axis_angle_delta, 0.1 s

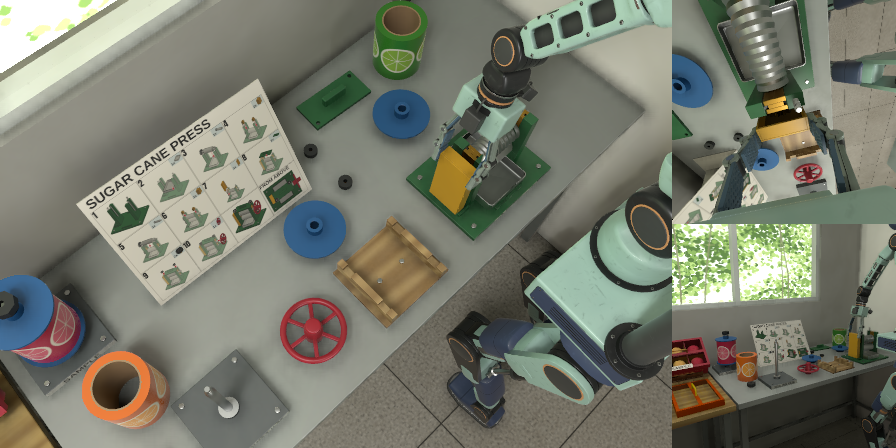R 351 90 961, -2 26 -97, -100 -7 0, 74. Base. Camera 42 625 1982, 32 -25 -91, -63 -78 -1

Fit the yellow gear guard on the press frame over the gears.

position: 0.1 -1.3 -0.1; rotation: -0.99 0.08 0.13 0.1; gripper: 6.9
base: 0.0 0.0 0.0
